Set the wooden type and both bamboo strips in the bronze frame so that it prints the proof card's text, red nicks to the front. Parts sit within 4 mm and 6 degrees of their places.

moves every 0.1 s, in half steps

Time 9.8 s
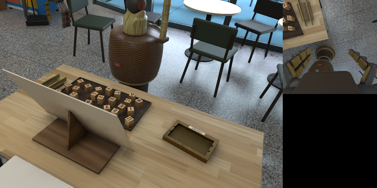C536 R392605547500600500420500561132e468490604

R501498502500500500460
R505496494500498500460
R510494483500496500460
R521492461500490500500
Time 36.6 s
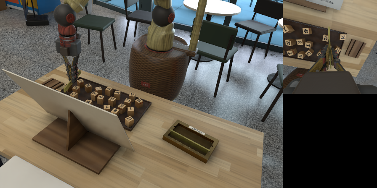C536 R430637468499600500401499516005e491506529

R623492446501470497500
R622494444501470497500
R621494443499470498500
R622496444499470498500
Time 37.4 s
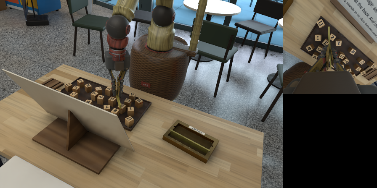C536 R483636443499600501404499471005e513502521

R619500444499470498500
R619500444498470497500
R619502444498470497500
R618504445499470498500
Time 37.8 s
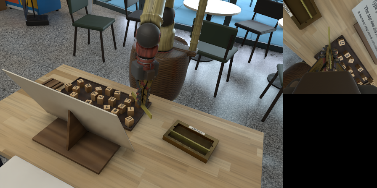C536 R506637432499600500412500453005e524504514

R619504444499470498500
R619506444499470498500
R618508445498470497500
R612510447498472497500
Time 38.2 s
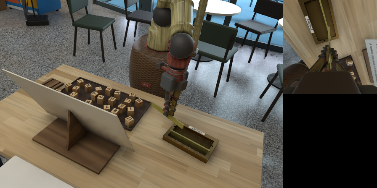C536 R535639419499600500426500433005e535510506

R604512450499474498500
R590514457499478498500
R571514465499482498500
R547520480498488497500
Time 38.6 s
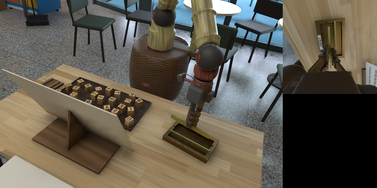C536 R555643409499600501439500421005e544516498

R526526489498492497500
R509526496
R502518499
R499510503
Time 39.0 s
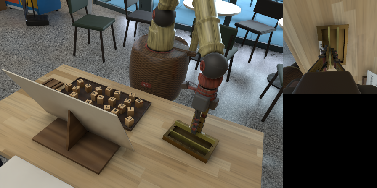C536 R559649407500600500441500419005e545520495

hold
hold
hold
hold
R498496501
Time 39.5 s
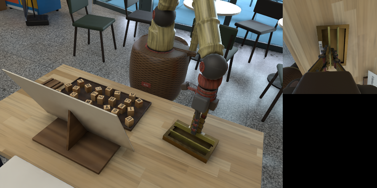C536 R559649407500600500441500419005e545520495

R497496502
R495496503
hold
hold
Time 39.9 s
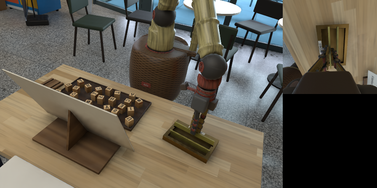C536 R558649407500600500441500419005e545520495

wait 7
R499496506
hold
R499494503
hold
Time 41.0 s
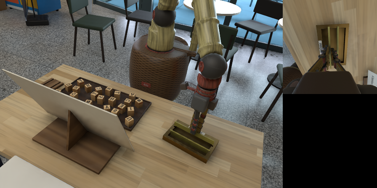C536 R558649407500600500441500419005e545520495

hold
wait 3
R499500503
R499504503
R499504503
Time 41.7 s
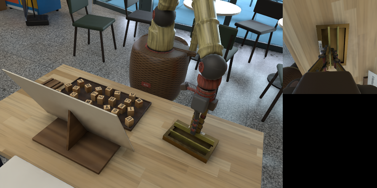C536 R558650407500600500441500419005e545521495

R499502503498500501500
R498502501
hold
R499500503
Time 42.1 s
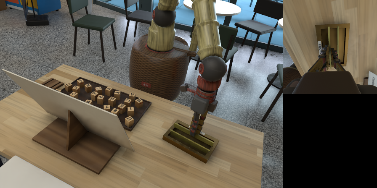C536 R558651407500600500441499419005e545521494

hold
R501500504
R499502503
R499506503
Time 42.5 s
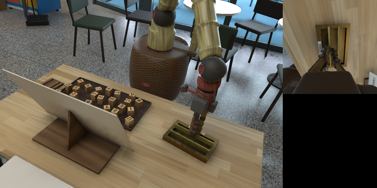C536 R558652407500600499442499419005e546521494

R498508501
R499508503500500500500
R499506503
hold
